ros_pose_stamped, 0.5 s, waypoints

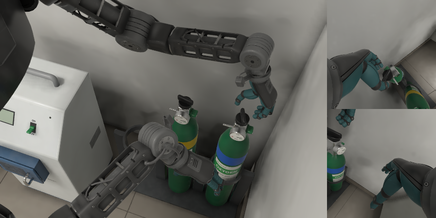R 530 17 761, 0 0 -100, 100 0 0, 96, tips 15 -12 123, 21 106 124, 4 106 125, -13 107 122. L 624 260 795, -37 5 -93, -92 15 37, 51, tips 15 -14 124, 21 -80 125, 4 -80 125, -12 -81 122. Base. Camera 555 -364 1682, -16 52 -84, 96 28 -1
right_pose: {position: {x: 0.5304, y: 0.0167, z: 0.7614}, orientation: {x: 0.707, y: 0.707, z: 0.000, w: 0.001}}
right_gripper: {position: 0.0960}
right_thumb: {thumb_x: 0.0149, thumb_y: -0.0120, thumb_z: 0.1231}
right_index: {index_x: 0.0211, index_y: 0.1057, index_z: 0.1242}
right_middle: {middle_x: 0.0039, middle_y: 0.1063, middle_z: 0.1253}
right_ring: {ring_x: -0.0126, ring_y: 0.1067, ring_z: 0.1216}
left_pose: {position: {x: 0.6243, y: 0.2605, z: 0.7954}, orientation: {x: 0.635, y: -0.749, z: -0.142, w: 0.126}}
left_gripper: {position: 0.0515}
left_thumb: {thumb_x: 0.0153, thumb_y: -0.0137, thumb_z: 0.1242}
left_index: {index_x: 0.0210, index_y: -0.0801, index_z: 0.1252}
left_middle: {middle_x: 0.0041, middle_y: -0.0803, middle_z: 0.1251}
left_ring: {ring_x: -0.0125, ring_y: -0.0808, ring_z: 0.1217}
base: {forward: 0.0000, left: 0.0000, turn_left: 0.000}

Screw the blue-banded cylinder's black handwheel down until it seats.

right_pose: {position: {x: 0.5297, y: 0.0165, z: 0.7615}, orientation: {x: 0.707, y: 0.707, z: 0.000, w: 0.000}}
left_pose: {position: {x: 0.6263, y: 0.2609, z: 0.7847}, orientation: {x: 0.632, y: -0.752, z: -0.144, w: 0.121}}
left_gripper: {position: 0.0494}
left_thumb: {thumb_x: 0.0153, thumb_y: -0.0161, thumb_z: 0.1242}
left_index: {index_x: 0.0210, index_y: -0.0777, index_z: 0.1252}
left_middle: {middle_x: 0.0041, middle_y: -0.0778, middle_z: 0.1251}
left_ring: {ring_x: -0.0125, ring_y: -0.0783, ring_z: 0.1217}
